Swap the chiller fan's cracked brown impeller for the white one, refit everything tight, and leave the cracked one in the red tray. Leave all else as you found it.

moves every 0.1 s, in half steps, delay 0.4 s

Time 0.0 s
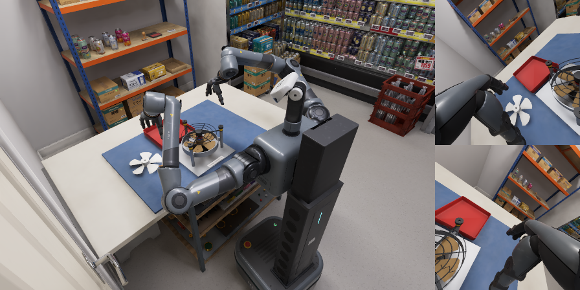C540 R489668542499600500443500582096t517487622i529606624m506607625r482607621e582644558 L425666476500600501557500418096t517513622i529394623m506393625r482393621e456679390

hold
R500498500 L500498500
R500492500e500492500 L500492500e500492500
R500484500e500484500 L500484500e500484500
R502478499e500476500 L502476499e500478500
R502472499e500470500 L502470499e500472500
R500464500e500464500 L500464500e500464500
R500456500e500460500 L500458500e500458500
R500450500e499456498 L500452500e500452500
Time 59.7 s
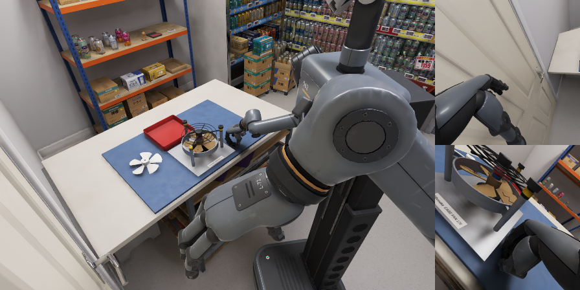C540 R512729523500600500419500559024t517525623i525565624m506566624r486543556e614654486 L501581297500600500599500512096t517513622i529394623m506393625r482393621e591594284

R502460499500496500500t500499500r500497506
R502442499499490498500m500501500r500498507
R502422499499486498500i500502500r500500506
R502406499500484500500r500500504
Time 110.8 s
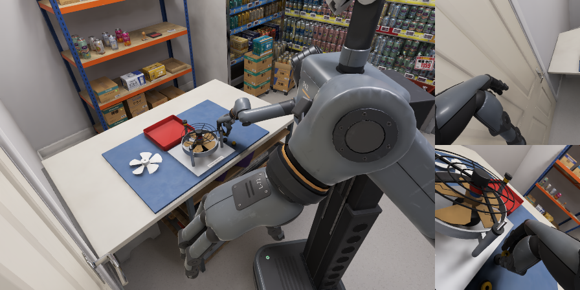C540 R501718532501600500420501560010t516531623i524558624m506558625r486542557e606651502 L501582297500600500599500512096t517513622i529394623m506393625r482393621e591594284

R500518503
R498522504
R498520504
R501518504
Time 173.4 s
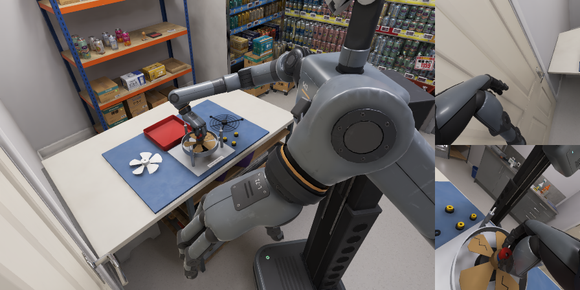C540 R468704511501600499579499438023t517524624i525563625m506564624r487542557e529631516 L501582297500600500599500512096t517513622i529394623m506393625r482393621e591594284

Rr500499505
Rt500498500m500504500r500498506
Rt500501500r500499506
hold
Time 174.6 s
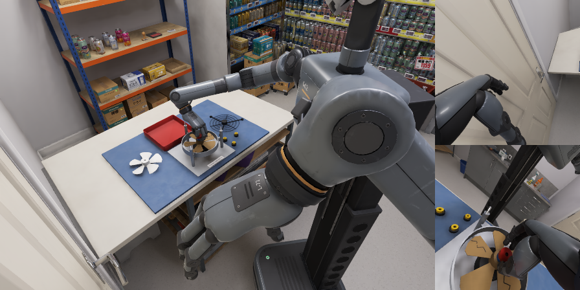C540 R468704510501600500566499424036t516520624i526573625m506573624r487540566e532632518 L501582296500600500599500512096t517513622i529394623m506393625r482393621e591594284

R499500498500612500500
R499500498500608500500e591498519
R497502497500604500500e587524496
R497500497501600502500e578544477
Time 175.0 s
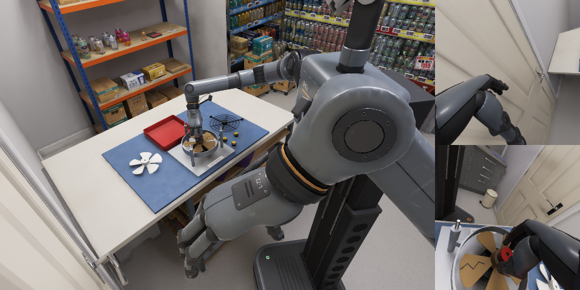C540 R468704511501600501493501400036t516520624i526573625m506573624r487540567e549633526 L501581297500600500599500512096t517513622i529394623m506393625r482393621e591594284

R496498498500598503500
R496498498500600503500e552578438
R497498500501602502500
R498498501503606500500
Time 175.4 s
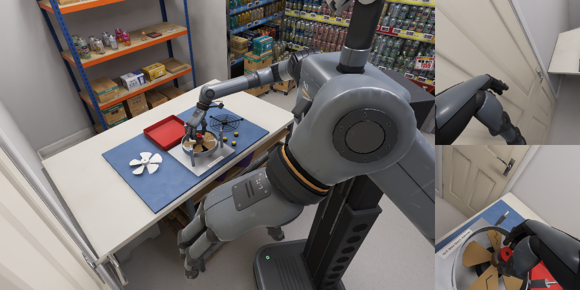C540 R467704511502600500423502437036t516520624i526573625m506573624r487540567e569634529 L501581297500600500599500512096t517513622i529394623m506393625r482393621e591594284

R496498501503608500500
R497500500503612500500
R498500501503612500500
R500500500504612499500
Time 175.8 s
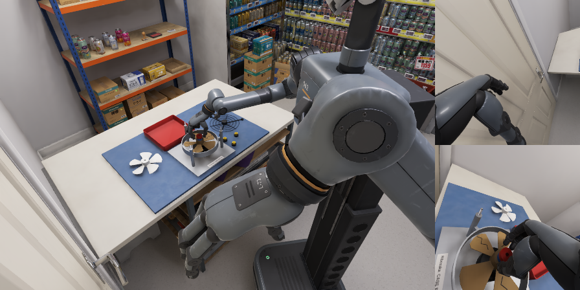C540 R467704512501600499400501506036t516520624i526573625m506573624r487540567e580650517 L501582297500600500599500512096t517513622i529394623m506393625r482393621e591594284

R500500500503614497500
R500500497502604499500t500501500i499494500m500495500e411506429
R500500497502584499500
R502500499502558499500i499494500m500495500
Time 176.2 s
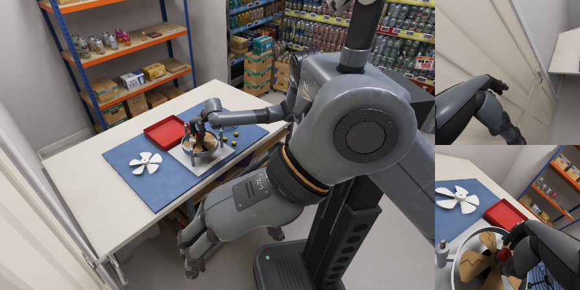C540 R468704512500600499437501577036t516520624i526573625m506573624r487540567e573664495 L501582297500600500599500512096t517513622i529394623m506393625r482393621e591594284

R502500499502526499500i499494500m500495500
Ri499494500m500495500
Ri499494500m500501500
R499498498500488500500t501504499i500498499m500499499
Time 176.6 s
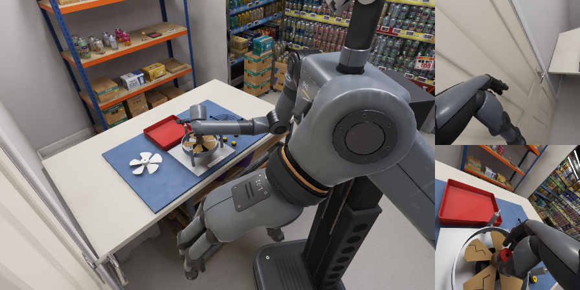C540 R468704512500600499506501600032t516520624i525569625m506569624r487540567e556667480 L501582296500600500599500512096t517513622i529394623m506393625r482393621e591594284

R499500498500464500500t501510498i500496498m500497498r500501498
R500500497500436500500t501516497i499493497m500493498r500500497
R500498497500410500500t501513497r500500497e577498560
R502498499500394500500t500513497i499493498m500493498r500500497
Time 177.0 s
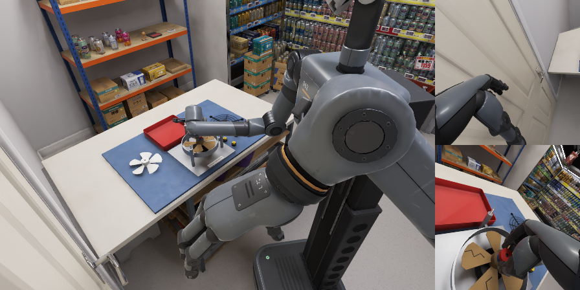C540 R468704512500600500518500598027t516521624i525563625m506566625r487540567e552666478 L501582297500600500599500512096t517513622i529394623m506393625r482393621e591594284

R502498499500388500500t500514496i499492497m500492497r500500497
R500500500500386500500t500515496r500500497e569462594
R500500500498388501500r500500497
R502498499498388501500t500516496r500500497
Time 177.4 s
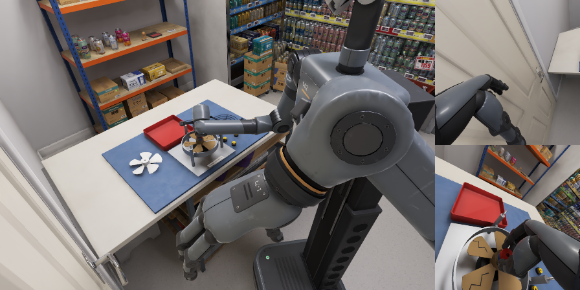C540 R467704512500600500474500597022t517525623i525562624m506565624r487540564e563667485 L501582296500600501599500512096t517513622i529394623m506393625r482393621e591594284

R502500499498390501500
R502500499497394500500r500501498
R502500499497396500500
R500502500497398500500
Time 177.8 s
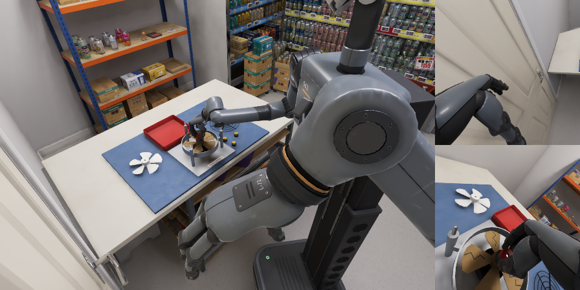C540 R467704511501600500411501546021t518525623i525561624m506564624r487540560e578659504 L502582296500600501599500512096t517513622i529394623m506393625r482393621e591594284

R501500502498400501500t499516496i500494498r500501499e431446534
R501500504498402501500
R500500506498396501500
R498500504497392500500
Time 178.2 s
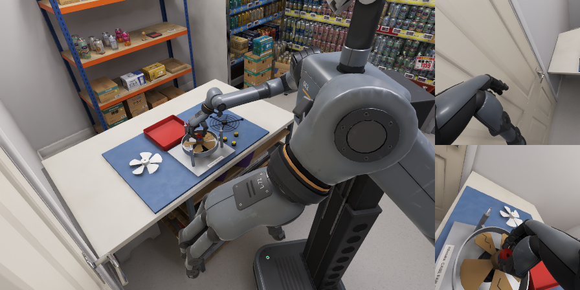C540 R467704511501600501405501468021t518525623i525561624m506564624r487541558e576640525 L502581297499600500599501512096t517513622i529394623m506393625r482393621e591594284

R498500504497390500500
R495500504498388501500
R495500504500386500500
R496498501502388499500
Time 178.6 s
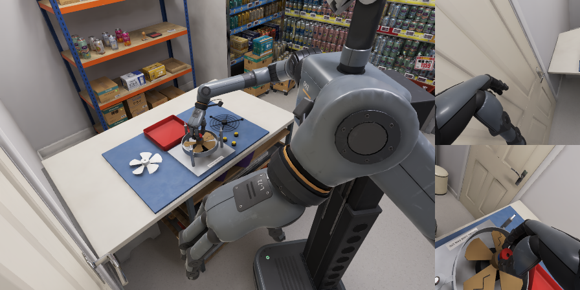C540 R468704511500600501453501412021t517525623i525561624m506564624r487542557e561633529 L502582296499600500599501512096t517513622i529394623m506393625r482393621e591594284

R496498501502406499500
R494500500499426498500t499513497i500494499m500493498r500501500
R496498498499456498500t500505499i500497499m500497499
R497498497500482500500t500499500i500500499m500500499r500499500
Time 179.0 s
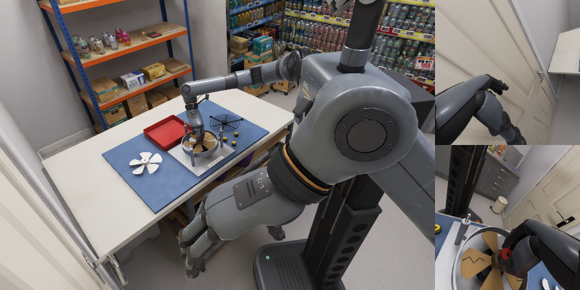C540 R468704511500600500534500406021t517525623i525562624m506565624r487542557e540632522 L502581297499600500599501512096t517513622i529394623m506393625r482393621e591594284

Rt500499500i500501500m500501500r500499500
Rt499498500i500502500m500502500
Rt499498500i500502500m500502500
Rt499496500i500505500m500505500
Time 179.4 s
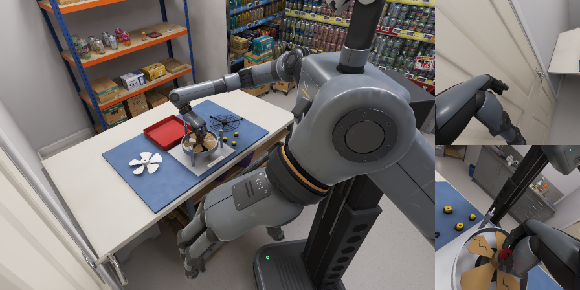C540 R468704511501600500578499437022t518525623i525562624m506565624r486543557e529631516 L501582297500600500599500512096t517513622i529394623m506393625r482393621e591594284

Rt499496500i501508500m500505500r500499505
Rt500498500i501508500m500504500
Rt500501500i500504500r500499505
Rt500501500r500499505
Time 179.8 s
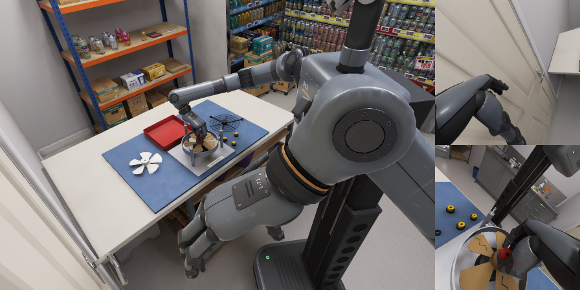C540 R468704511500600500579500439027t518522623i525565624m506567624r487542557e529631516 L501582297500600500599500512096t517513622i529394623m506393625r482393621e591594284

Rr500500505
hold
hold
R500500500500526500500m500501500
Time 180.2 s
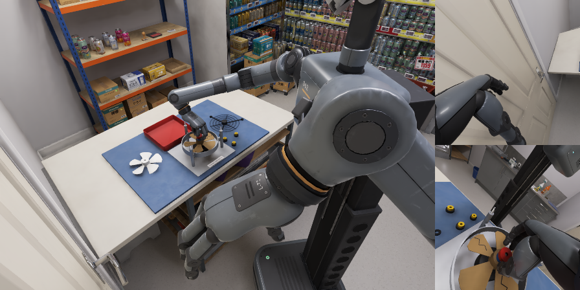C540 R468704510500600500579500439036t517520623i526573624m506572624r487541562e529631516 L501582297500600500599500512096t517513622i529394623m506393625r482393621e591594284

R500502500500554500500
R502502499500582500500
R502500499500600500500e571504544
R502498499500610500500
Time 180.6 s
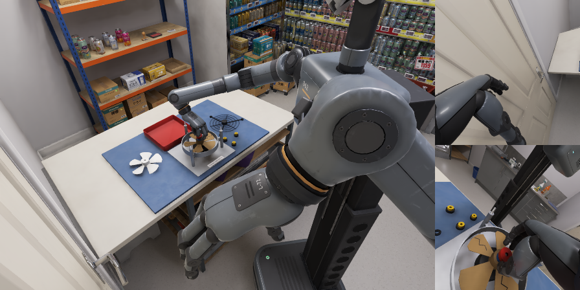C540 R468704511500600500579500439036t517520623i526573624m506572624r487541566e529631516 L501582297500600500599500512096t517513622i529394623m506393625r482393621e591594284

R502498499500610500500
R500500497500612500500
R499500498500610500500
R499500498500608500500
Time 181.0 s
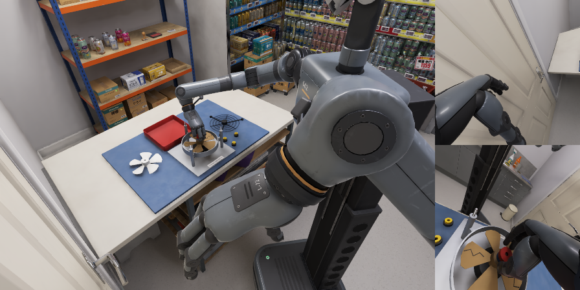C540 R468704511501600501533500406036t517520623i526573624m506573624r487541566e539632522 L501582297500600500599500512096t517513622i529394623m506393625r482393621e591594284

R497502497498604501500e587524496
R497500497500598503500e580548476
R497498500501598502500
R496496498501598502500e551576437
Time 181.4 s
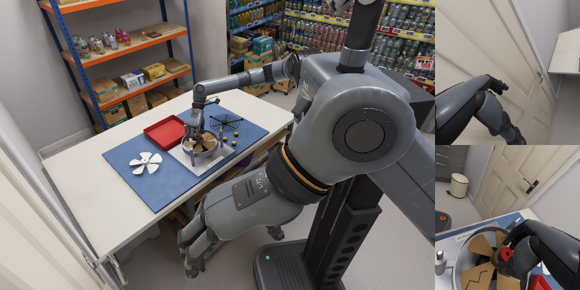C540 R467704511502600501453502412036t517520623i526573624m506573624r487541566e560632529 L501581297500600500599500512096t517513622i529394623m506393625r482393621e591594284

R496500498501604502500
R496500501503608503500
R496498501504610502500
R497498500503612500500
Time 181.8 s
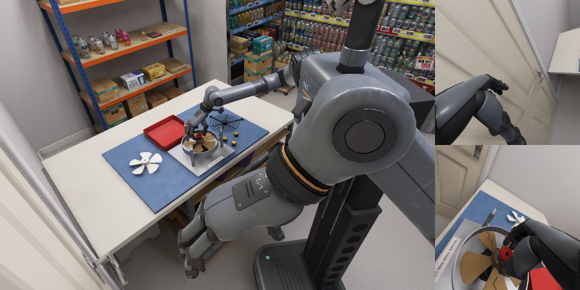C540 R467703512502600500405502468036t517520623i526573624m506573624r487541566e576640526 L501582297500600500599500512096t517513622i529394623m506393625r482393621e591594284

R500500500502612499500e443552401
R500502500502612499500
R500500500502614499500
R499500498503602497500i500497500m500496500e412506430
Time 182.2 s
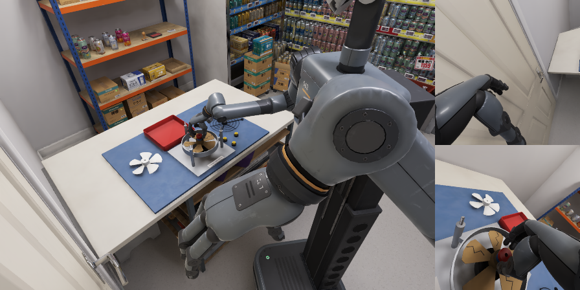C540 R467703512500600499411501545037t517520623i526573624m506573624r487541566e579658505 L501582297500600500599500512096t517513622i529394623m506393625r482393621e591594284

R500500497503582497500t500500501
R502498499502556499500i500497500m500496500
R502498499502526499500i500497500m500496500
Ri500497501m500496501
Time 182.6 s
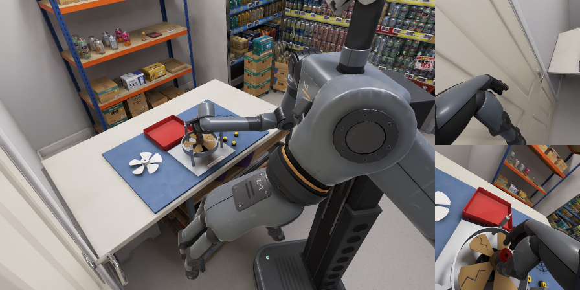C540 R468704512499600499475501597037t517520623i526573624m506573624r487541566e564667485 L501582297500600500599500512096t517513622i529394623m506393625r482393621e591594284

Rt500500499i500497500m500496500
R500500500500488500500i500496500m500495500
R499500498500464500500i500495500m500499500
R499500498499436498500
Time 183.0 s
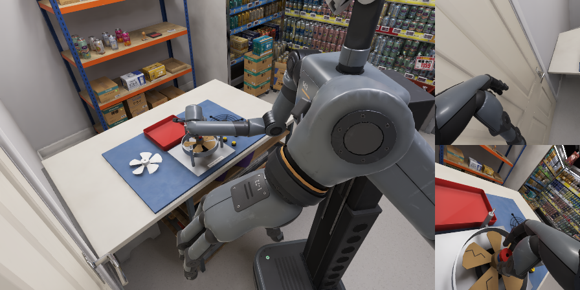C540 R468704512500600500517500598033t517520624i526569624m506568624r487541566e552666478 L501582297500600500599500512096t517513622i529394623m506393625r482393621e591594284

R497500497500410500500i500495500e575500562
R500500497500394500500i499495500
R503500497498388501500i500497500
R502500496498388501500t500506500i500497499m500497499e570460593
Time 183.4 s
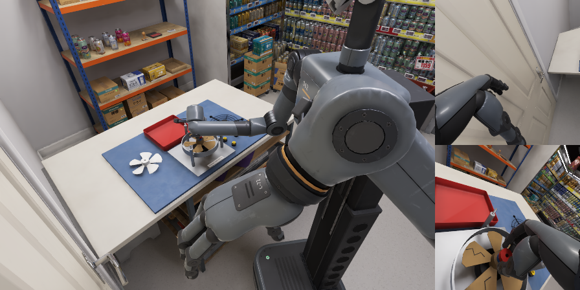C540 R468704512500600500511500599029t517520623i525565624m506565625r487541566e555667479 L501582297500600500599500512096t517513622i529394623m506393625r482393621e591594284

R500500494498388501500t501513498i499493497m500494497r500500497
R500500494497388500500t501519496i499490496m500491496
R502498496497392500500m500492497r500500497
R503498497498394501500t501517496i499490497m500491497r500500497
